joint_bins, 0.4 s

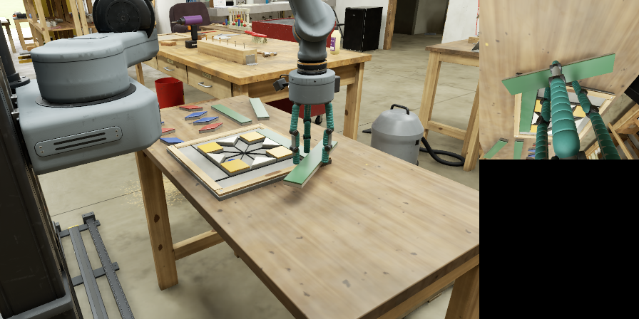R joints -46 65 49 106 -7 28 5, 523 -13 73, 1 0 -100, -52 -86 0, 62. Torso joints 878. Base. Camera -18 -635 451, 44 79 -43, 86 -50 -4

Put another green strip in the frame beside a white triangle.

85 152 117 164 135 99 216 116 128 128 128 128
